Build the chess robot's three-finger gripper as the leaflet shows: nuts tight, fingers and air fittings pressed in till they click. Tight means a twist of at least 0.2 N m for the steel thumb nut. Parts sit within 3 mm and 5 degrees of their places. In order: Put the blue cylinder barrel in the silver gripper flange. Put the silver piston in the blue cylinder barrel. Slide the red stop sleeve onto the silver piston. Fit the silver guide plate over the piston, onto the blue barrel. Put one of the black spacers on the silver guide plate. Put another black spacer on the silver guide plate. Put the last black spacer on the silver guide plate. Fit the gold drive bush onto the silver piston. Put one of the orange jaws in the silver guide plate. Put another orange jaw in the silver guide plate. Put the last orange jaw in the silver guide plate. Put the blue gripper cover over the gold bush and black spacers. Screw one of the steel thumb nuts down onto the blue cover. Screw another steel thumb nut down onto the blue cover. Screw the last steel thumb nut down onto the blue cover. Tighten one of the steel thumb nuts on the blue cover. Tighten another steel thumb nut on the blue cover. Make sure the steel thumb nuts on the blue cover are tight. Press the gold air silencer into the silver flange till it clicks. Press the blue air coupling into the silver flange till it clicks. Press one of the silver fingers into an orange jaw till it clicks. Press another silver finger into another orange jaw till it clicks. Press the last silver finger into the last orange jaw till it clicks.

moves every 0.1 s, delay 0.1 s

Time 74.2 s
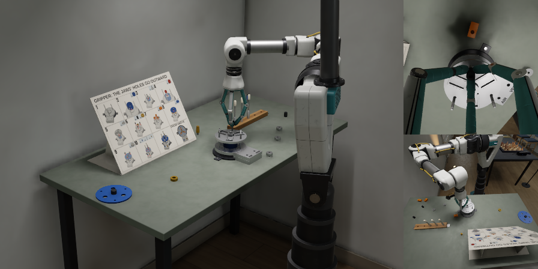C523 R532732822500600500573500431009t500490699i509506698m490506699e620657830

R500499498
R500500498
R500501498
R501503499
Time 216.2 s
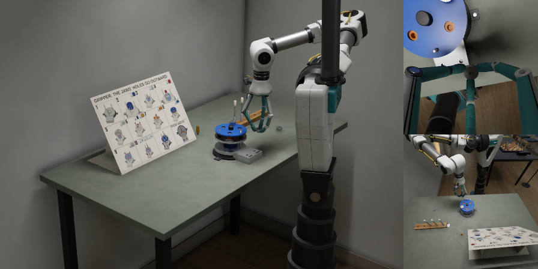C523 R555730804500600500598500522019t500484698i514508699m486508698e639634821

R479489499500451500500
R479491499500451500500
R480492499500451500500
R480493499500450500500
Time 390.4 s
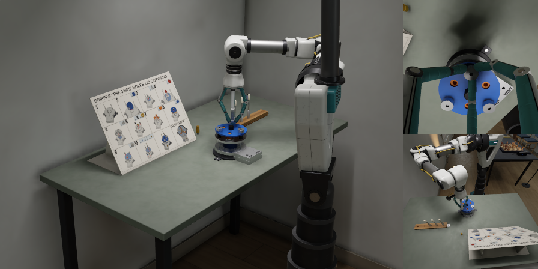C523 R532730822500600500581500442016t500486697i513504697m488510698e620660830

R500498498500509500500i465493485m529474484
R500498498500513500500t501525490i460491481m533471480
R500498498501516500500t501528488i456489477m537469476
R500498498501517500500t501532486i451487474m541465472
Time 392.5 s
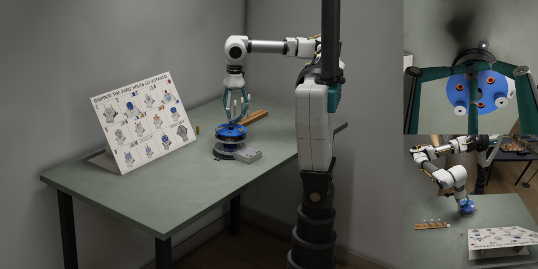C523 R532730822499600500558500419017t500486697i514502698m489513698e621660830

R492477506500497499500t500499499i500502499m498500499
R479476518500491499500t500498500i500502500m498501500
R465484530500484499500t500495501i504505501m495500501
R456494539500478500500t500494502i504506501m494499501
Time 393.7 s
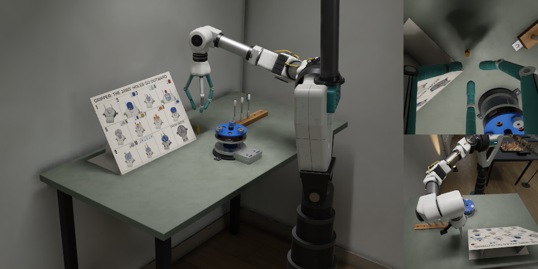C523 R499730852501600499593499463034t500477699i520512699m480512699e582677828

R500533501
R501517500
hold
hold
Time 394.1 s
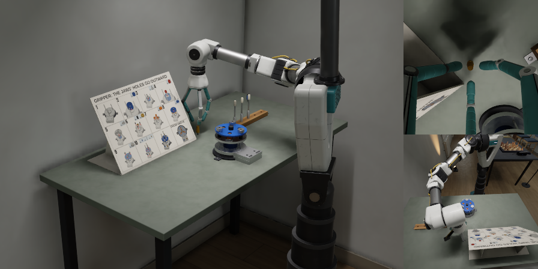C523 R497743854500600500594500466034t500477699i520512699m480512699e582681827

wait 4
R501498499
hold
hold
R501508498t500504500i496498500m504498500
R501517498
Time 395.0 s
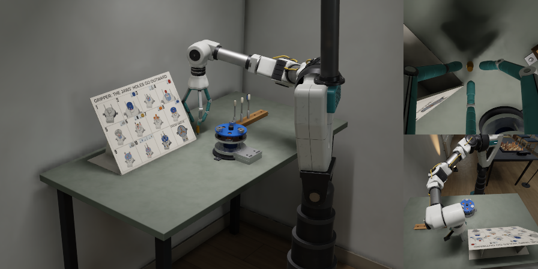C523 R498743854500600500594500466034t500477699i520512699m480512699e583681827

R501523498t500500501i500499500m500499500
R500520498t500504499i495497498m505497498
R501513498t500502500i499499500m501499500
Rt500504499i496498499m504498499
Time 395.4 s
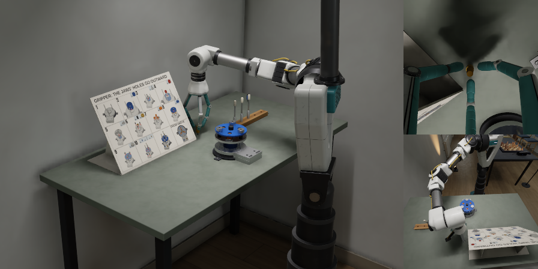C523 R498750854500600500594500466027t500480700i517510699m483510699e583684827

Rt500506498i492496498m507496498
Rt500499501i501501501m499501501
Rt500497501
hold
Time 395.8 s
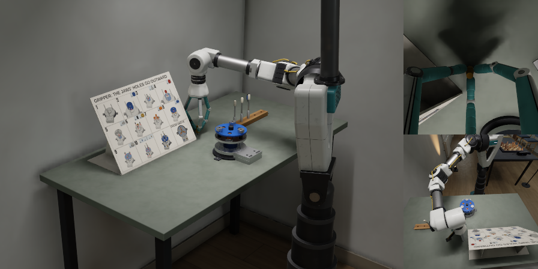C523 R498751854500600500594500466014t500485698i511506698m489507697e583684827

hold
Rt500505500i496497500m504498500
Rt500504500m504497500
Rt500504500i496497500m504497500
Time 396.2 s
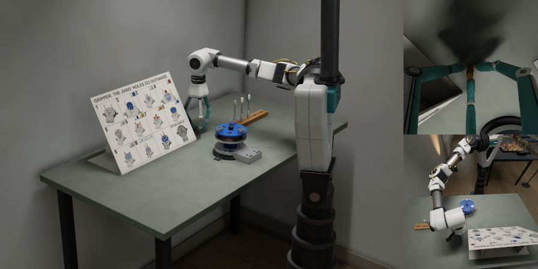C523 R498751854500600500594500466022t500483699i515509700m485509699e583684827

Rt500504500i495498500m504497500
Rt500504500i496498500m504498500
Rt500501500i495498500m501500500
Rt500502500i497498499m503498499
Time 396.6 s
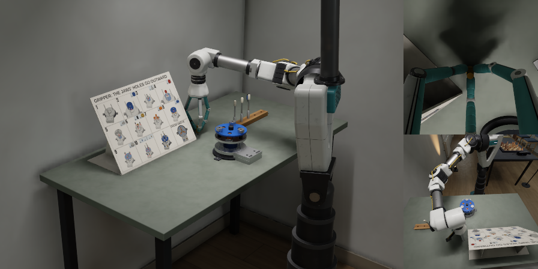C523 R498751854500600500594500466011t500488700i510506700m489506700e583684827

R500499499t500506497i492495496m509494496
Rt500509497i491494496m511493496
Rt500508497m511494496
R501494499
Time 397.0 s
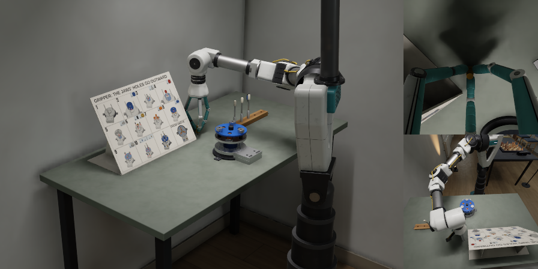C523 R498751854500600500594500466009t500488699i508505699m490506699e583684827

R501485498m510494496
R502471497500501500500
R505455495500502500500
R510446490500504500500
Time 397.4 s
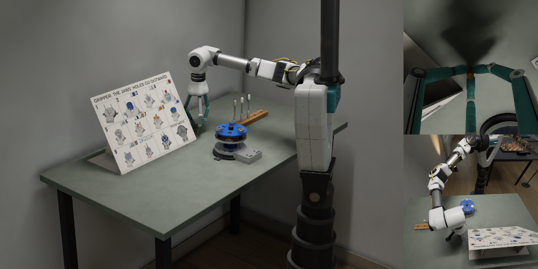C523 R498748854500600500594500466009t500489699i508505699m490506699e583683827

R519443481500508500500
R528448471500513500500
R537457463500519500500
R543469458499524500500t500509497i489494495m512492495
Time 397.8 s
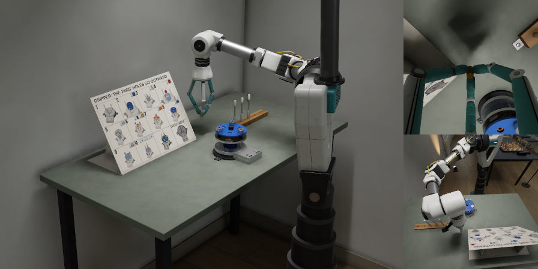C523 R503730849500600501591501458009t500489699i508505699m490506699e589677829

R548479454499528499500t500510497i488493495m513491495
R549485452499530499500i487493494m514491494
R550488450499532499500i488493495
R550490450498533500500
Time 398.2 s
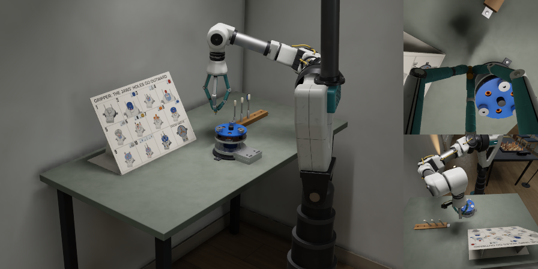C523 R518721834499600501574501433008t500489699i508505699m490505699e604671831

R550490450498533500500
R550491450498532500500
R549495450498531499500
R547505451498528499500
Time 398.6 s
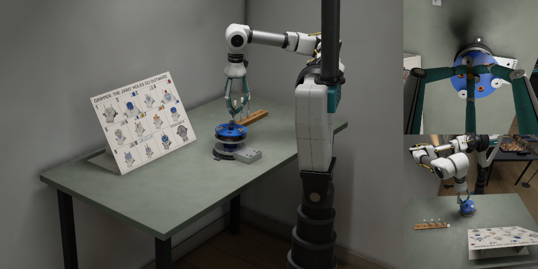C523 R534718818499600502544502410008t500489699i508505699m490505699e622656830

R543520455498524500500
R536536463498519500500
R525548475499513500500
R514552485
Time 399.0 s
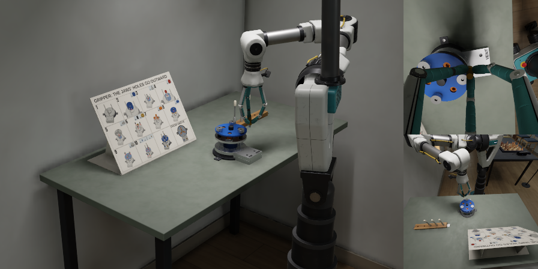C523 R549723802500600501515501401008t500489699i508505699m490505699e634638824

R506546492499503500500
R502534496
R501518498
Rt500507498i493495497m510493496
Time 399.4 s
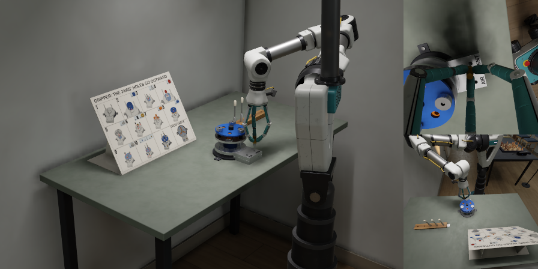C523 R553740799500600500509500400008t500489699i508505699m490505699e633639825

hold
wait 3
R500499499
hold
hold
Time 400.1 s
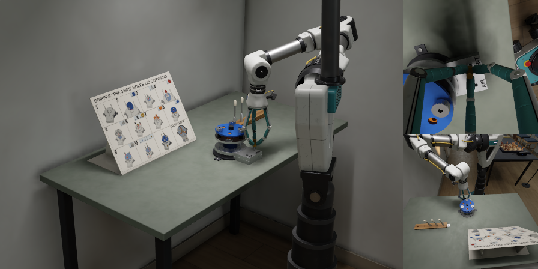C523 R553742799500600500509500400009t500488699i508505699m490505699e632640825

R500499498
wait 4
R500500498
R500502498
R500504498
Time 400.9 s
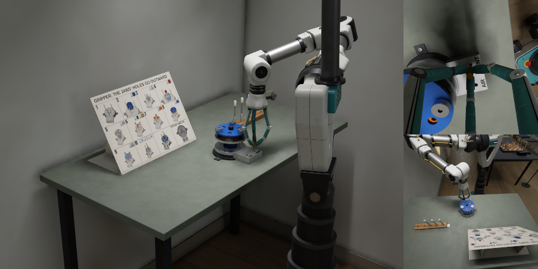C523 R553742798500600500509500400009t500488699i508505699m490505699e632640825

R501505499
R501505499
R500505499
R500506499
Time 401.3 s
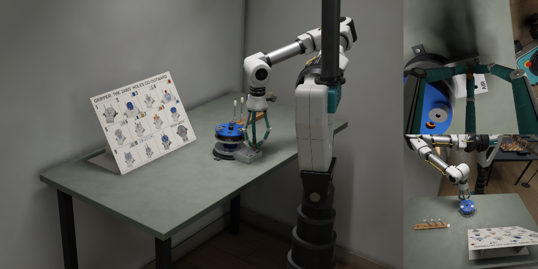C523 R553744798500600500509500400009t500488699i508505699m490505699e632641826

R500506499
R500506498
R500505498
hold
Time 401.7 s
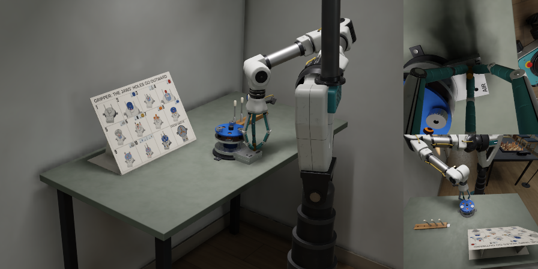C523 R553747798500600500509500400009t500488699i508505699m490505699e631642826

R500499499
Rt499509497i491494497m512492495
hold
Rt499509497
Rt499509497i491494496
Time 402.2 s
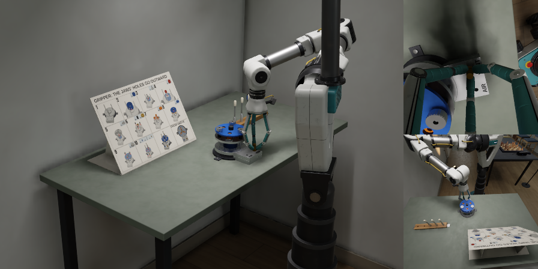C523 R553747798500600500509500400008t500489699i508504699m490505699e631643826

hold
Rt499510497i490493496
Rt499516494i482489492m520487491
R501500499t499521491i476485487m526483486
R501502499t499521491i475485487m527483486
R501503499t499514495i484489493m519487491
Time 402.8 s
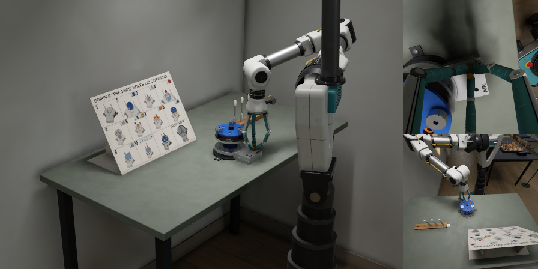C523 R553747799500600500509500400007t500490698i507504699m491505699e631643826

R500505499t499515494i483489492m520486490
R500507499t499517494i480487491m523485489
R500508499t499520492i477486489m525483487
R501510499t499521492i476485488m526483487
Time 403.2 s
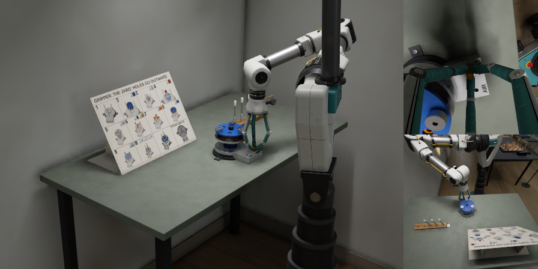C523 R553747799500600500509500400007t500489698i508504699m491505699e631643826

R500511499i474485487m526485487
R500499500
R500499499
hold
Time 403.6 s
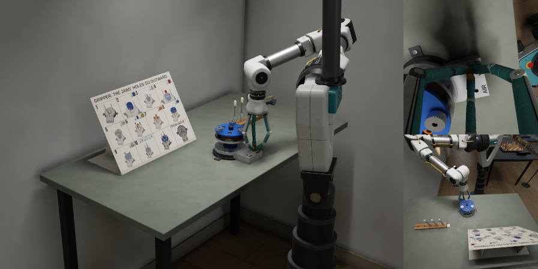C523 R553747799500600500509500400007t500490698i507504698m491506698e631643826

hold
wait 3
R500499499
R500497499
hold
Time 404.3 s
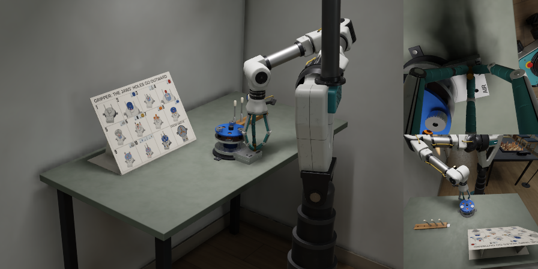C523 R553747799500600500509500400007t500490698i507504698m491506698e631643826

Rt500517494i478487490m523486490
Rt500519493i475485488m525485488
Rt500520493i474485487m527484487
Rt500520492
hold
Rt500510496i487492494m514491494
Rt500499500i500499500m500499500
R500493498i501500500m499500500
R500484498t500499500i501501500m499501500
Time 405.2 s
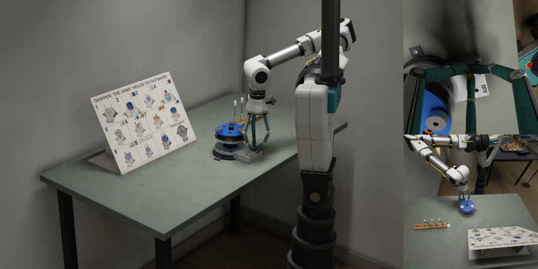C523 R553747799500600500509500400009t500489698i508505699m490506699e631642826

R500470498t500498500i501501500m499501500
R501456498t500497500i502501500m498501500
R501445498t500492500i508504500m493504500
R501438498t500494501i508504500
